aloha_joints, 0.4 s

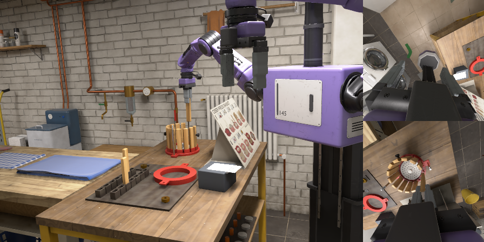R joints 153 38 -93 74 56 -86 -14, 107 -767 266, 1 0 -100, -90 -43 -1, 11. L joints 149 22 39 70 4 -117 65, 536 210 436, 0 0 -100, 0 -100 0, 94. Torso joints 828. Base. Camera 1006 772 494, -48 -86 -19, -87 49 -6
[2.607, 0.383, 0.689, 1.224, 0.074, -2.046, 1.131, 1.00, 2.665, 0.655, -1.628, 1.298, 0.983, -1.501, -0.246, 0.12, 0.828, 0.000, 0.000, 0.000]

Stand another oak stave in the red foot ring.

[2.607, 0.382, 0.689, 1.224, 0.075, -2.047, 1.132, 1.00, 2.609, 0.731, -1.552, 1.325, 0.962, -1.370, -0.303, 0.00, 0.828, 0.000, 0.000, 0.000]
